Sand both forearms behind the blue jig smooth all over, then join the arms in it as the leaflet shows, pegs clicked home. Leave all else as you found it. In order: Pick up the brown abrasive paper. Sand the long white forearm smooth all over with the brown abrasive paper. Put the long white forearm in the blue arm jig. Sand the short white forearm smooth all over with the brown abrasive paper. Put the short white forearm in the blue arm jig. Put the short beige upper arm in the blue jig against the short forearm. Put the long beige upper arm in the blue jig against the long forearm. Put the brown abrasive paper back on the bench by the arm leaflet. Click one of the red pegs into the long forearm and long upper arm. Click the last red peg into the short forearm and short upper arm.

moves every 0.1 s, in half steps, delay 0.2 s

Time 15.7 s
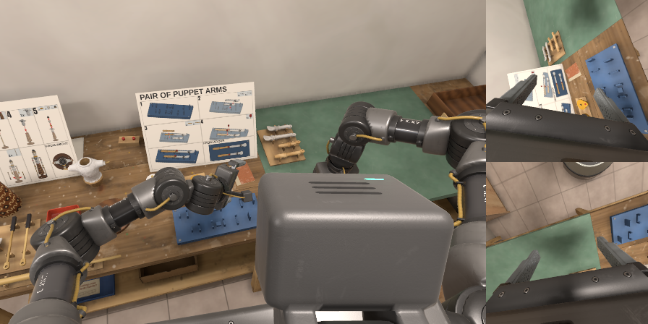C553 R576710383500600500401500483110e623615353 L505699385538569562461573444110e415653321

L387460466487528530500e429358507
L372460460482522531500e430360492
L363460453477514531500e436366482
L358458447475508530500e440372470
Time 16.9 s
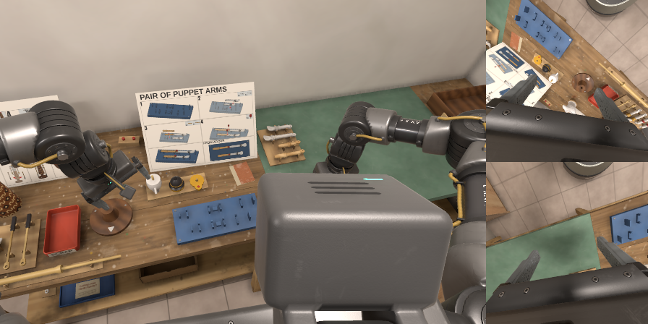C553 R576710383500600500401500483110e623615353 L435674354509598520425520437110e382588303

L438466432481486506500e481462451
L450472440484486506500e484468458
L461476449486488505500e489476467
L469482458489490502500e492482473
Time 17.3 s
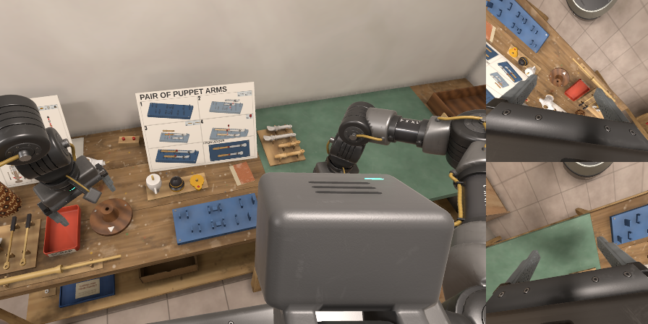C553 R576710383500600500401500483110e623615353 L420667340502600508431507428110e377580293

L479486470491492502500
L487492479494494502500
L494496490
hold
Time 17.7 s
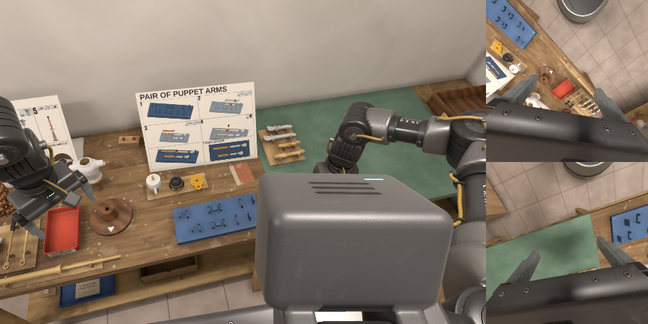C553 R576710383500600500401500483110e623615353 L415664333500600501436501423110e376577289

hold
hold
R503492497500488500460 L502500499499500498460
R505480496500476500460 L502498499499500498460
R509466492500454500460 L502498499500500500460
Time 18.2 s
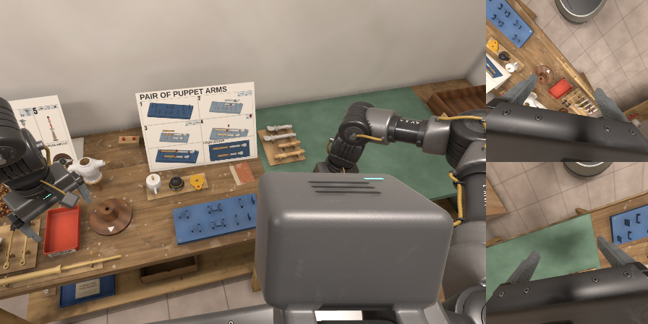C553 R576710383500600500401500483110e623615353 L414663332500600500437500423110e376577288

R512454489500438500460 L500498500500500500460
R516446488500426500460 L500500500502500499460
R516444488500424500462 L500500500502500499468
R515444487500422500500e516448488
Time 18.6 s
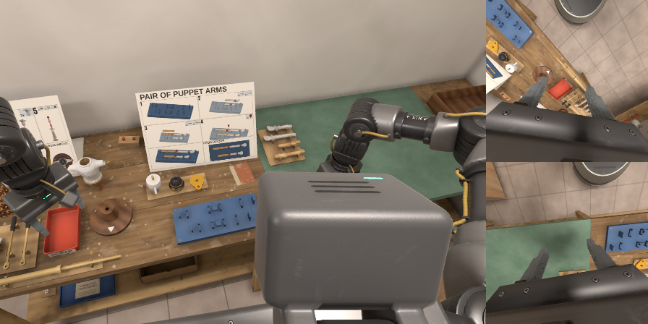C553 R578703381500600500413500452061e626609352 L414663332500600499437500423063e376577288

R514444488500422500500e511432488
R515446490500424500500e509434486
R516448488499424498500
R516450488499424498500
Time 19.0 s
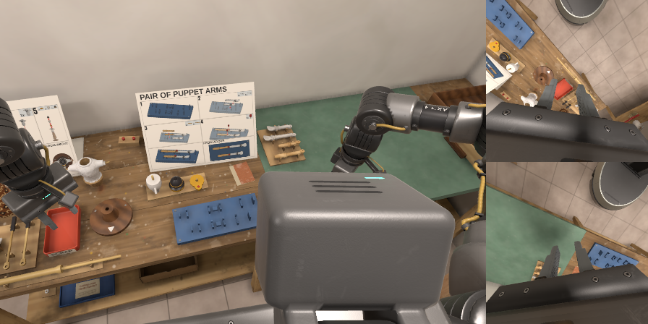C553 R581692379500600501449500414030e629597349 L415663332501600500437500423038e376578288

R515454487500422500500
R516458488500422500500
R516462488500422500500
R515466490500424500500e512470484
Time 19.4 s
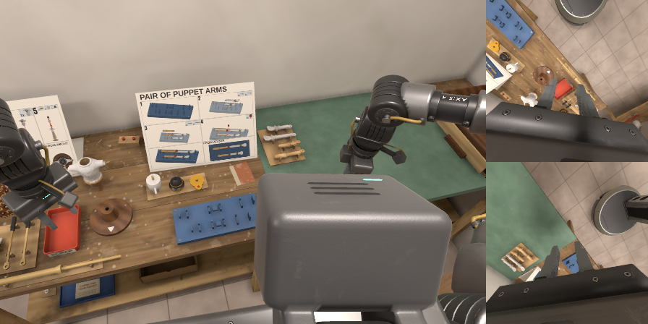C553 R584683377500600500499500400030e633591346 L414663332501600500437500423038e376578288

R514468488500424500500
R514470488499424498500
R515472487500422500500
R516474488500422500500
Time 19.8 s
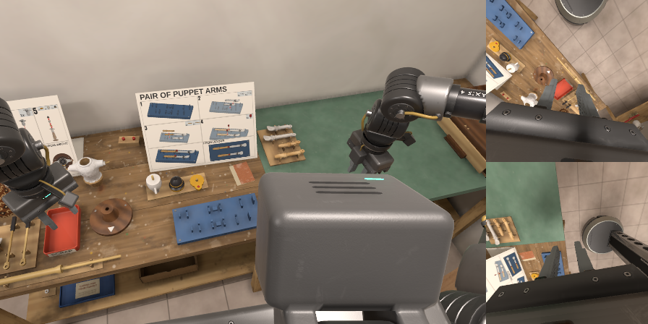C553 R587676374500600500549500413030e636585342 L414663332501600500437500423038e376577288

R516478488500422500500
R516480488500422500500e510478484
R516482488500422500500e511480482
R515484487500424500500
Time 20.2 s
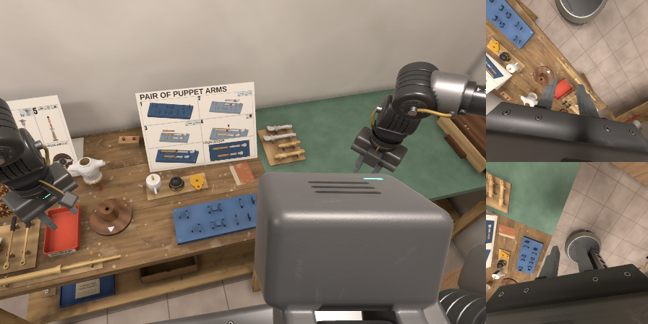C553 R590671372500600500587500450030e639582339 L415663332501600500437500423038e376578288

R515488487500422500500
R516490488500422500500
R516492488500422500500
R516496488500422500500
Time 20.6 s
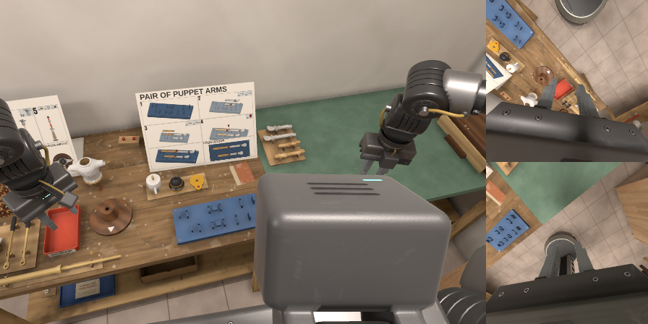C553 R593668370500600500600500500030e641580336 L414663332501600500437501423038e376578288

R515496490500422500500e511492488
R515498490500422500500e506490489
R514498488500422500500
R515500487500424500500
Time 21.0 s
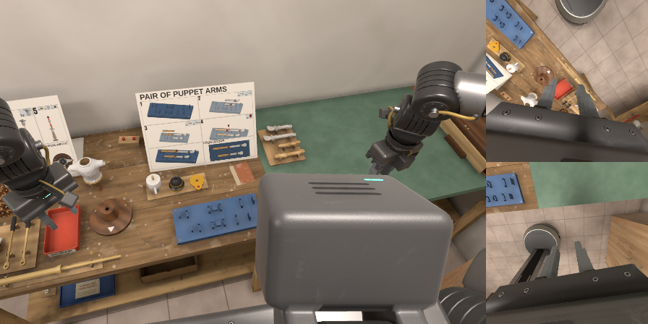C553 R597667368500600500586500551030e644579333 L415663332501600500437500423038e376577288

R516500488500428500500
R513500491500444500500
R508500493500460500500
R503500497500480500500
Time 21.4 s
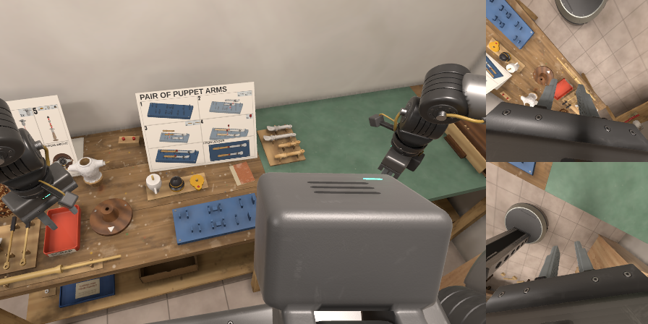C553 R599667365500600500551500586030e647580331 L414663332501600500437500423038e376578288

hold
hold
hold
hold
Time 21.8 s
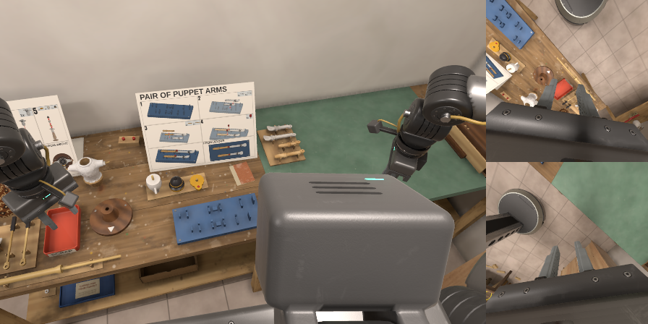C553 R600667365500600500539500592030e647580331 L414663332501600500437500423038e376578288

B500500498
B500500492
B500500482
B500500472
R504500499 B500500463
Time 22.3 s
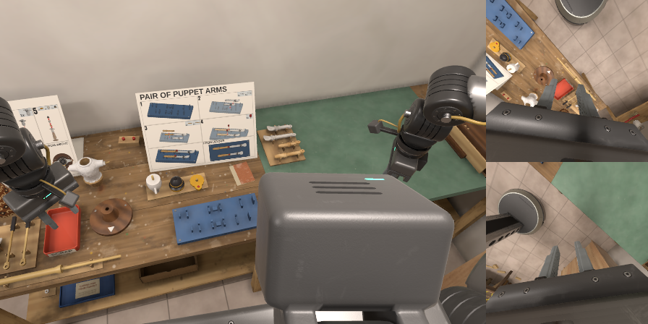C553 R602667364500600500541500591030e649580328 L415663333501600500436501423038e377578291

L506498500 B500500454
B500500446
R503500497 L503500500 B500500438
B500500432
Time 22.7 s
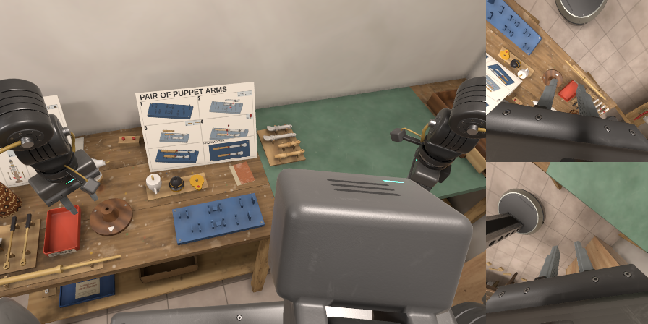C553 R615667354500600500551500586030e659580311 L427663345501600500428501431038e384577309

L501500502500502500500 B500500426
B500500422
B500500417
B500500414
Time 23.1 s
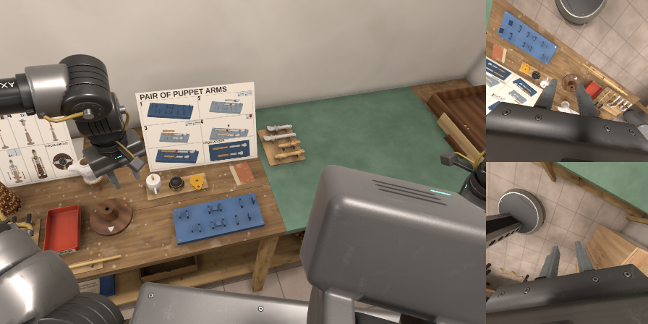C553 R636667333500600500567500575030e671580281 L449663361501600500415500447038e401577335

B500500413
R500500497 B500500413
B500500413
B500500415
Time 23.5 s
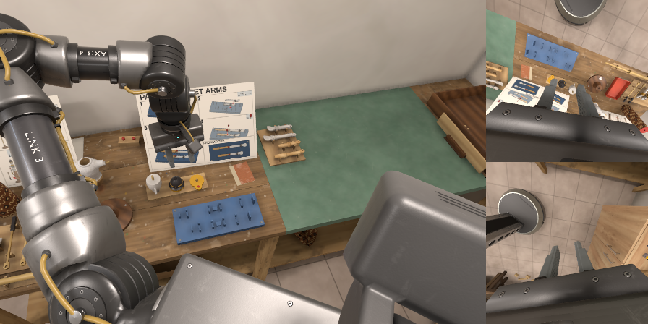C553 R655667303499600500583500556030e677580244 L481663375500600500405500469038e428577362

B500500419
B500500422
B500500427
R498498501 B500500432
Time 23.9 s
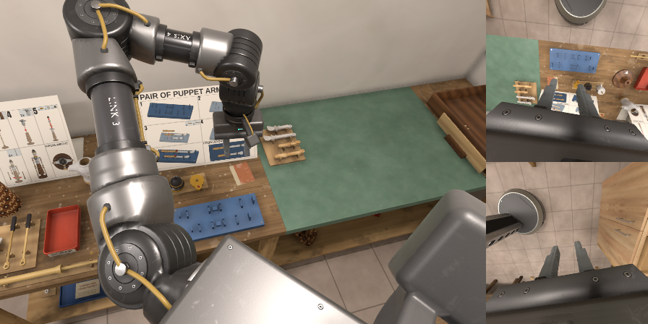C553 R667667269499600500594500535030e673580207 L515663381500600500400500493038e459577380

B500500439
B500500448
R498500501 L497500500 B500500455
B500500464
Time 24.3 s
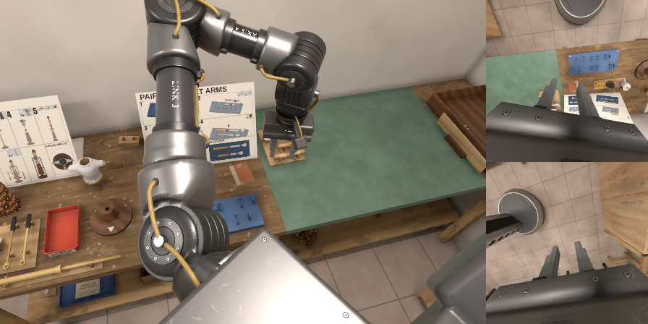C553 R670667242500600500599500517030e665580181 L541663379500600500401500511038e485577389

R498500504 L496500501 B500500474
B500500484
R498498504 L497500503500498500500
B506500506
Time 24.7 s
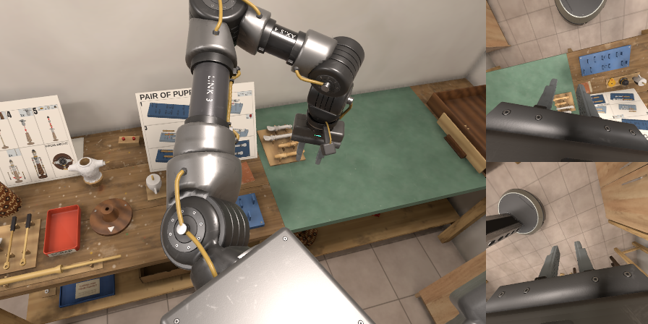C553 R669667228500600500600500508030e660580170 L554663377500600500402500521038e497578391

B516500520
B528501535
R506504510 L504506507 B538502548
L504506510 B548503559
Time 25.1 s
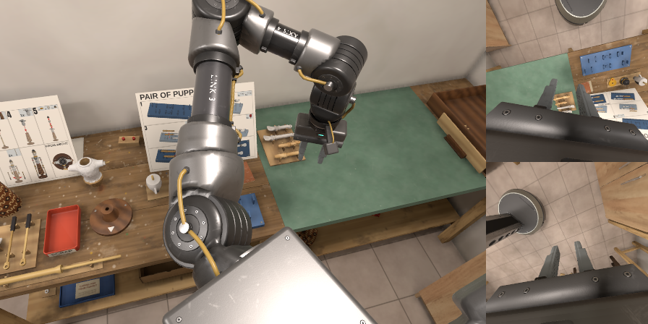C553 R672667233500600501599500510030e668580180 L552662379501600500402501517038e495577393

R505502512 B556503567
L498502507 B560504573
R497498503 B564505579
B565505581
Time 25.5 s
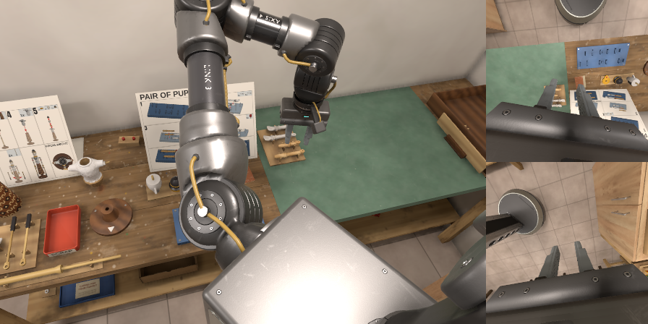C553 R686667274500600500596500527030e692580223 L543663397500600500400500500038e482578400

B563504576
B558504571
B553503565
R498498494 B545503555
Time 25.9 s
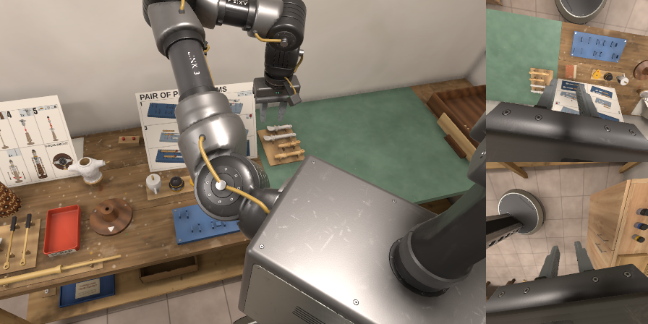C553 R693667328499600500588501548030e710580279 L526663416500600500402500478038e466578405

B536502543
R499498493 B523501529
L502498493 B512501514
R502498487
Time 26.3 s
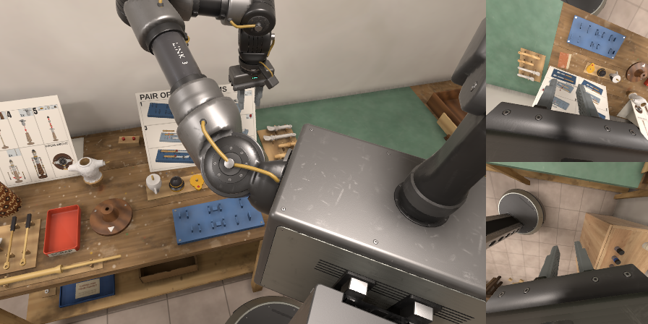C553 R691667365500600499580501560030e715580313 L513664427500600499407500464038e457578406

hold
hold
hold
L500502506
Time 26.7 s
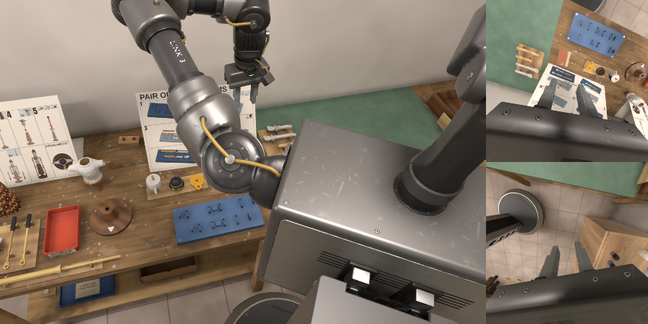C553 R691667366500600500579500561030e715580314 L512663426500600500407500462038e457578407

hold
hold
hold
hold
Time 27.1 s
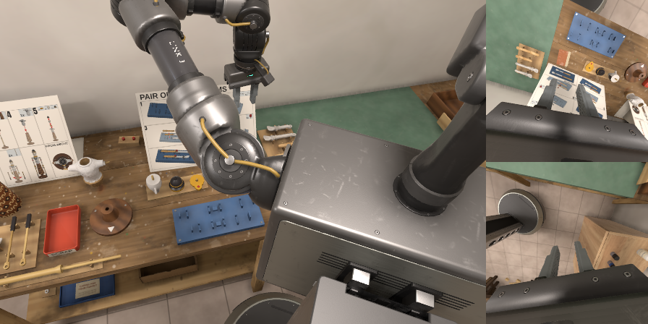C553 R691667367500600500579500562030e715580314 L512664427500600500407500462038e457578407

hold
B500500500
R498504501 L498506501
R500514500e500514500 L500514500e500514500
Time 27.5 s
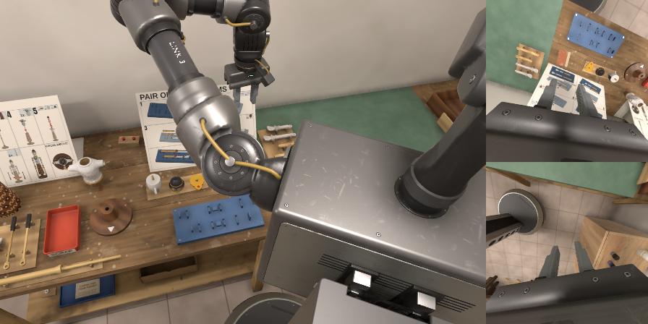C553 R691667367500600500579500562030e715580314 L512663426500600500407500462038e457578407

R502528499e500530500 L502528499e500530500
R502542499e500544500 L502542499e500542500
R500552500e501548502 L500552500e501550502
R498558501e500552503 L498556501e500552503
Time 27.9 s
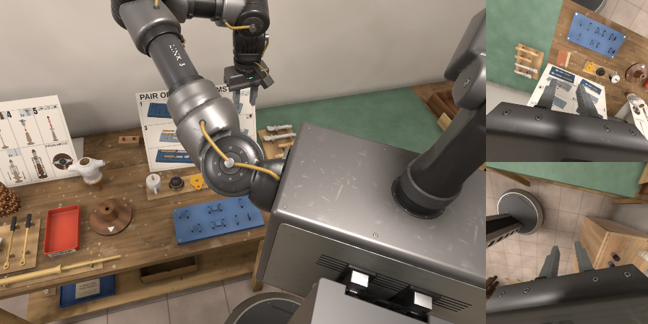C553 R691671367500600500579500562030e715585314 L512667426500600500407500462038e457583407

R498552501e501550502 L498552501e498550501
R498546501e500546500 L500546500e500546500
R500542500e500544500 L499544498e500544500
R500542497e500544500 L500542497e500544500
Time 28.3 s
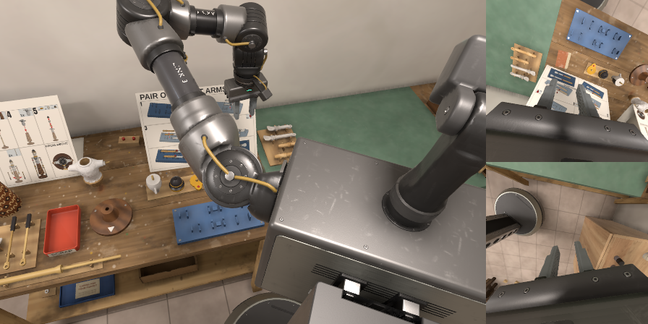C553 R691682367500600500579500562030e716595315 L512678427500600500407500462038e457592407

R500542500e500542500 L500542500e500542500
R500544500e500544500 L500544500e500544500
R500544500e500544500 L500544500e500544500
R500542500e499542498 L500542500e500544500
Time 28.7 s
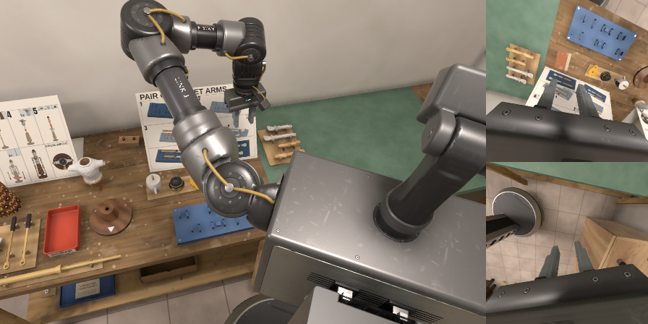C553 R691690367500600500579500562030e716603315 L512686427500600500407500462038e457601407

R499544498e500544500 L500544500e500544500
R500542500e500544500 L500542500e500544500
R500542500e500544500 L500542500e500542500
R500536500e499540498 L500536500e500540497
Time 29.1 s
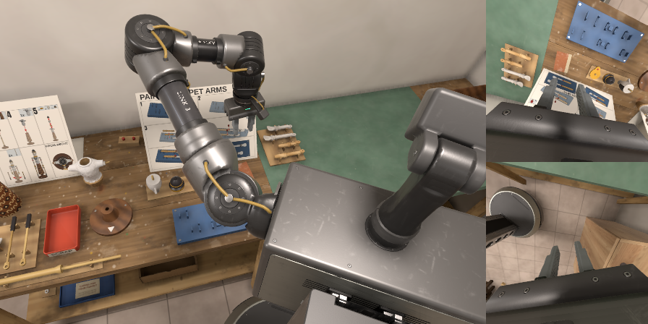C553 R691699367500600500579500562030e716612315 L512695427500600500407500462038e457610407

R500526500e497532497 L500526500e499532496
R500510500 L500512500
hold
hold
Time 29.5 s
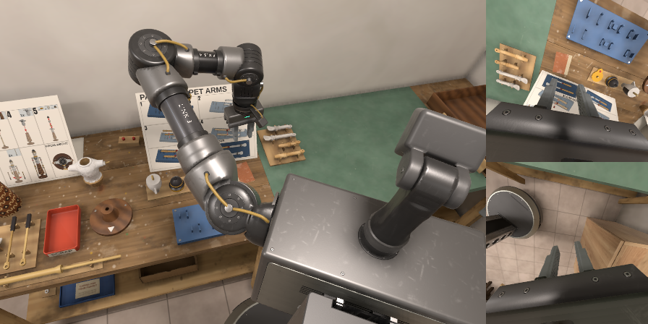C553 R691705367500600500579500562030e715618314 L512701427500600500407500462038e457616407

hold
hold
R500502500
L500510500
L501526502
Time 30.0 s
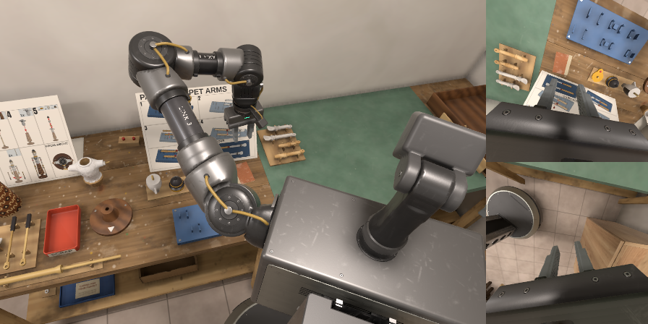C553 R691705367500600500579500562030e715618314 L512701427500600500407500462038e457616407

L504554507500502500500
L505586514
L506608519500502500500
L507616520500502500500e529562533
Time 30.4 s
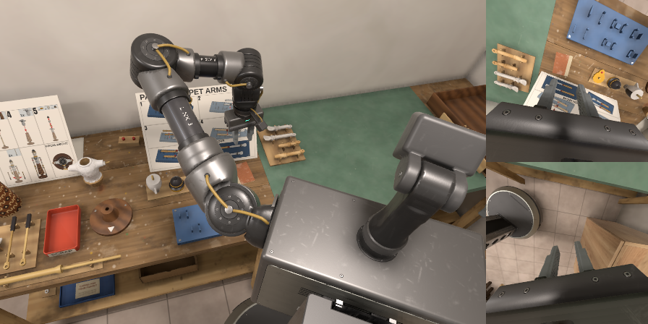C553 R691705367500600500579500562030e715618314 L512708428500600500407500463038e458621410

L507618520501504502500
L506618516e521582527
L504606507
L501588504502500499500
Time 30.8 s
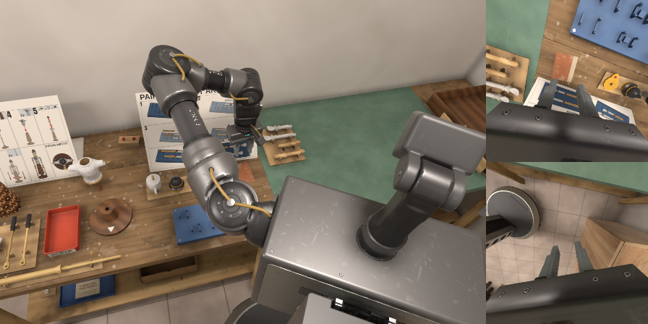C553 R691705367500600500579500562030e715618314 L514731432499600499406499465038e464635416

L501558502
L500526500
hold
L500498500
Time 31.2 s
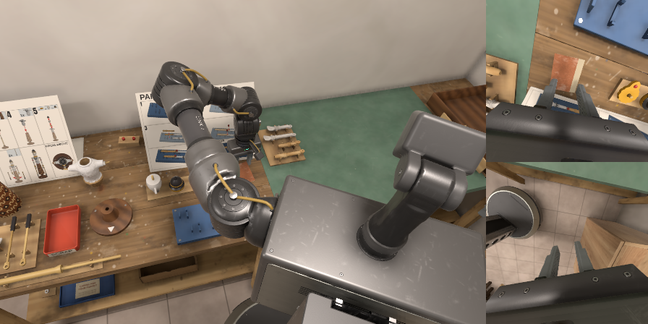C553 R691705367500600500579500562030e715618315 L514747432500600499406499465038e466644418

hold
hold
L498518501
L498538501
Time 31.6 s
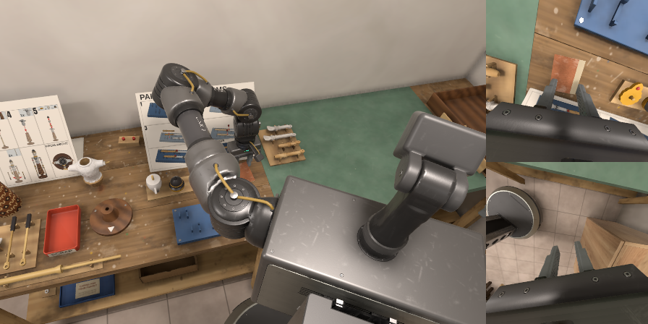C553 R691705367500600500579500562030e715618315 L514747432500600500406500465038e465644418

L498558501500502500500
L500564503
L498552501
L500530500
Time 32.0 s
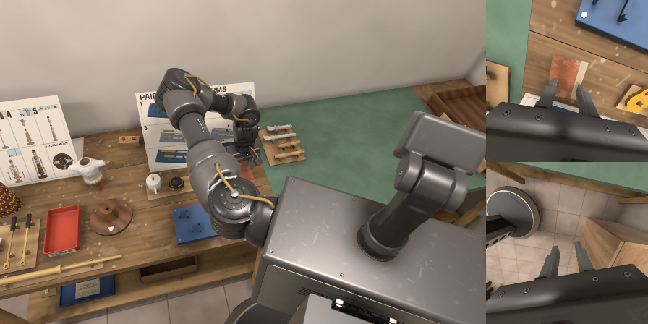C553 R691705367500600500579500562030e715618315 L514756433500600500406500466038e467650419

L500510500
hold
hold
hold
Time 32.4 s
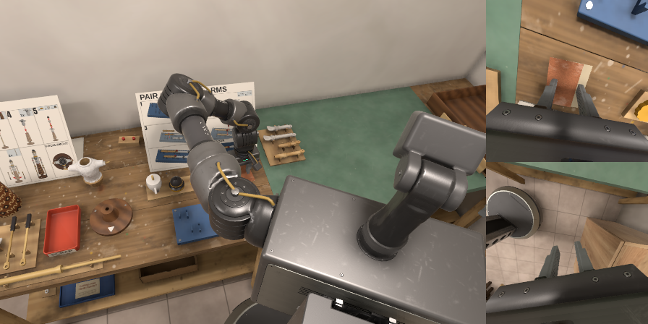C553 R691705367500600500579500562030e715618315 L514760433500600500406500466038e468653419

L500502500
hold
L500504500
L500506500
hold
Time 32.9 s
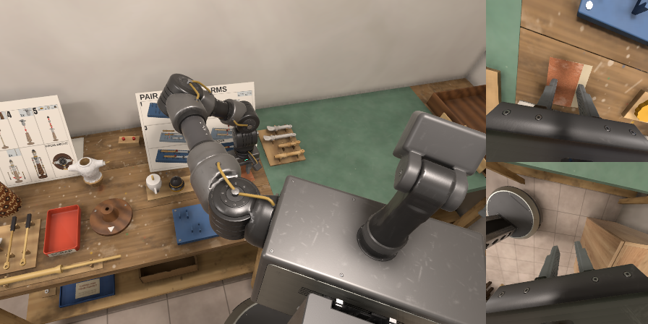C553 R691705367500600500579500562030e715618315 L514760433500600500406500466038e468653419

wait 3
L499506498500500500490
L500506500500500500490
L499506498498500501490
L499506498498500501490
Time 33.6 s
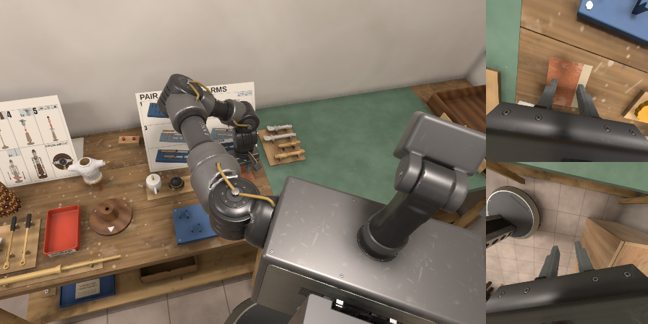C553 R691705367500600500579500562030e715618315 L514760433500600501406501466029e467653419

L499506498500500500490
L499506498500500500490
L497506500498500501491
L497506500498500501491
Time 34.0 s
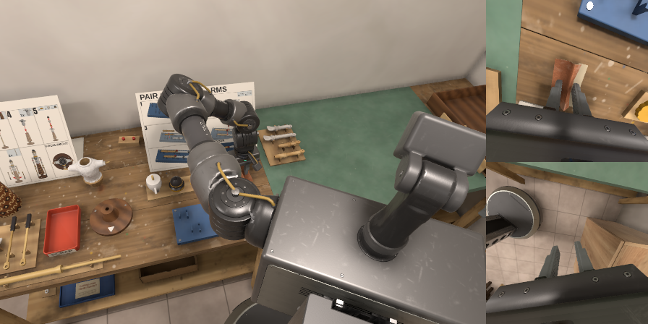C553 R691705367500600500579500562030e715618315 L514760433500600501406501466018e467653419

L497506500498500501495
L497506500500500500500
hold
hold
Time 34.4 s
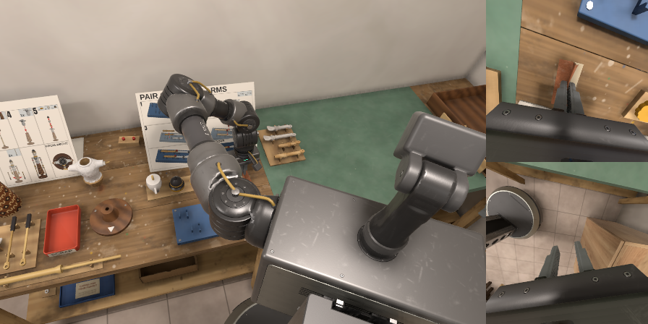C553 R691705367500600500579500562030e715618315 L514760433500600500406500466003e468653419

hold
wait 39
L499486498
L499462498
L502426499
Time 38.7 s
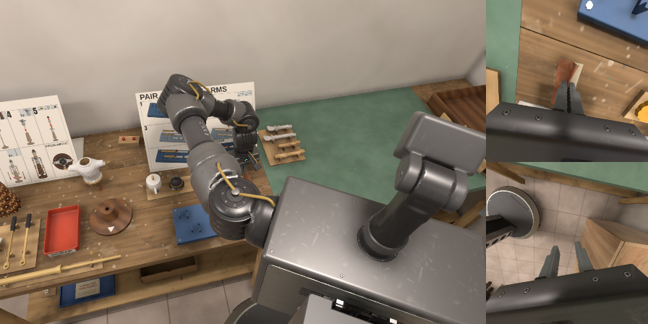C553 R691705367500600500579500562030e715618315 L514759433500600500406500466003e467653419

L502400493
L504386486498500501500
L506386479e484428488
L507388478e491428487
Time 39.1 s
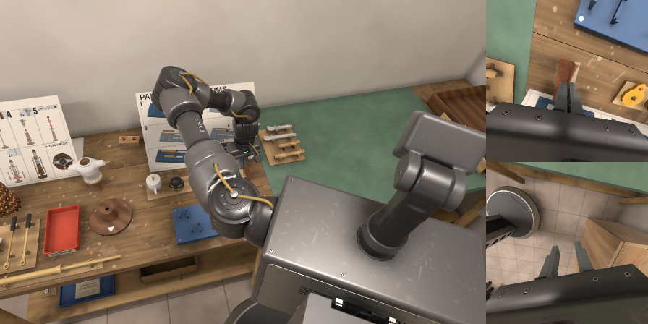C553 R691705367500600500579500562030e715618315 L514742431500600500406500466003e463643417

R500500500 L506394479e488430484
L504416483
L502442487
L502472493
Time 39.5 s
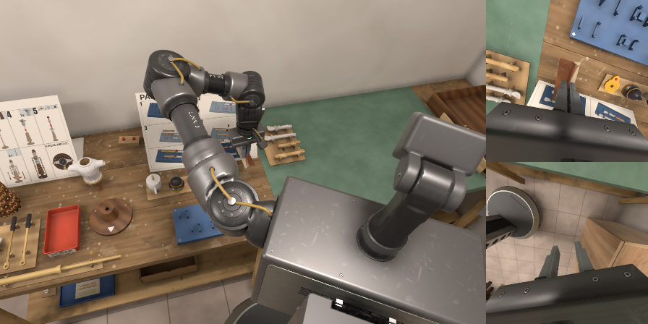C553 R691705367500600500579500562030e715618314 L515722428500600500406500466003e461630414

L500490497
hold
hold
hold
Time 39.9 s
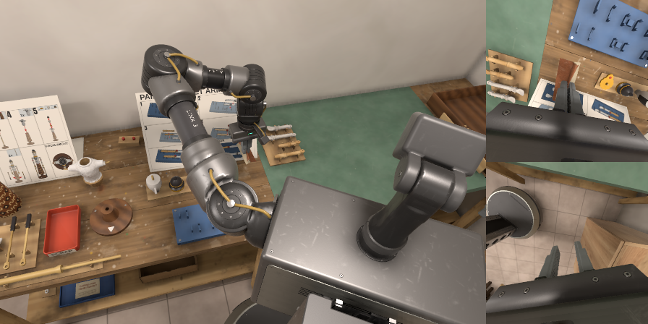C553 R691705367500600500579500562030e715618314 L515718427500600500406500466003e461628413

B500500502
B500500508
B500500517
B500500527
L496500501 B500500535
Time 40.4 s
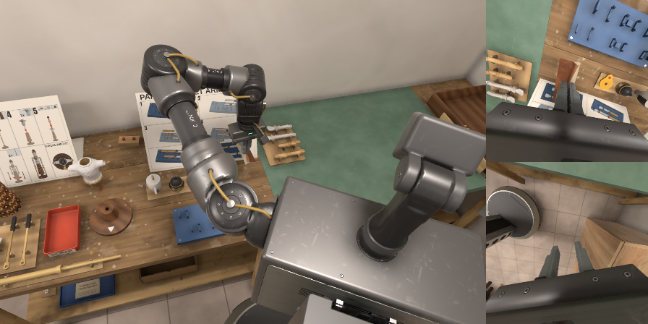C553 R690705369499600500578500563030e715618318 L514718426500600500406499465003e458628411

R497498503 B500500544
L497500500 B500500552
L499500498 B500500559
B500500566
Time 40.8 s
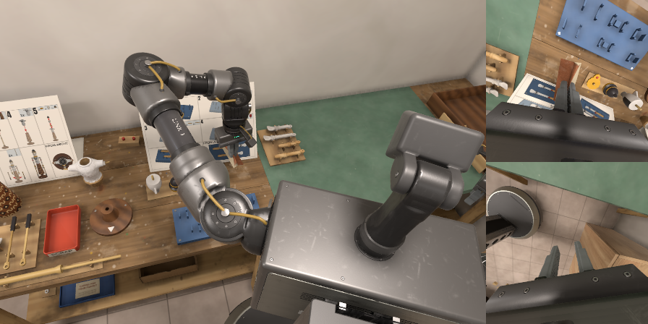C553 R681705382500600500571500571030e711618336 L500718420500600499411499455003e445628398

R497500500 L499500498 B500500572
R497500500 B500500577
B500500581
L499500498 B500500584
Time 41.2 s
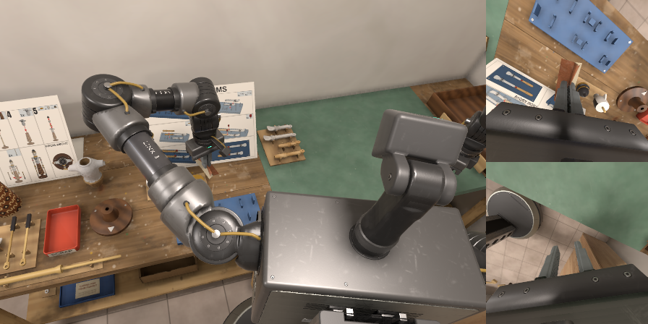C553 R662705403500600500556500583030e700618365 L477718406500600499421499439003e427628373

L499500498 B500500587
B500500587
B500500588
B500500587
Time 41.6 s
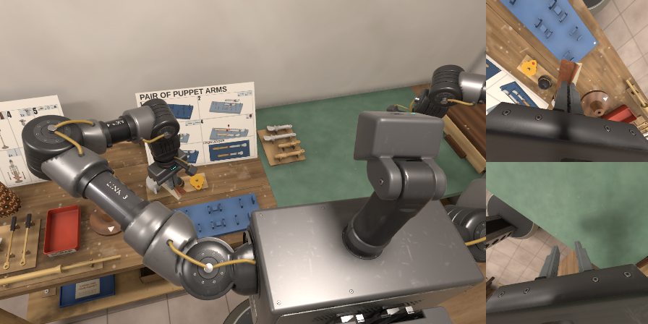C553 R633705424500600500535500594030e679618396 L453718383500600499438499422003e412628338

B500500585
R500500500 B500500583
B500500579
B500500574
